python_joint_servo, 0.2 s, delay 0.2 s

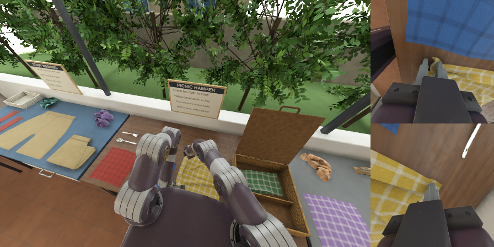R joints -36 95 -3 62 0 6 -94, 504 133 16, 29 21 -93, 71 60 36, 0. L joints -2 62 54 100 -10 -37 100, 199 160 17, 0 -11 -99, 100 0 0, 22. Torso joints 882. Base. Head 15 48. Camera 18 22 956, 64 17 -74, 26 -97 0
right.servo_j([-0.627, 1.652, -0.046, 1.074, -0.005, 0.096, -1.635])
right.gripper.move(0.000)
left.servo_j([-0.042, 1.086, 0.935, 1.751, -0.177, -0.646, 1.753])
left.gripper.move(0.022)
torso.move(0.882)
base.move(0.000, 0.000, 0.000)
head.move(0.262, 0.839)

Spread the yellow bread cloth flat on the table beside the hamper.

right.servo_j([-0.628, 1.583, -0.029, 1.142, -0.074, 0.082, -1.566])
right.gripper.move(0.017)
left.servo_j([0.036, 1.032, 0.964, 1.819, -0.222, -0.689, 1.709])
left.gripper.move(0.026)
